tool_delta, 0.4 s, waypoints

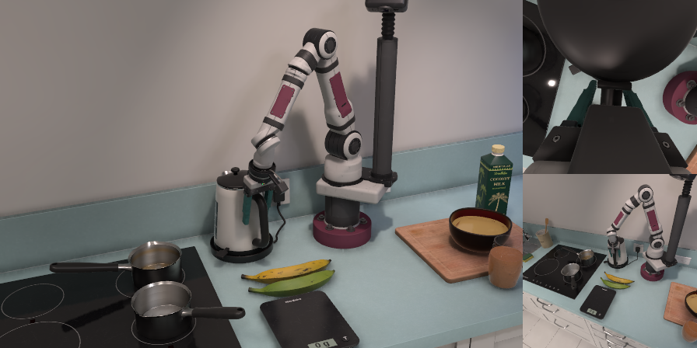R -44 763 1469, -14 96 22, 84 0 54, 50. Camera 896, -1 40 92, 100 4 0

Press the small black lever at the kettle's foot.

R437489484499501504492
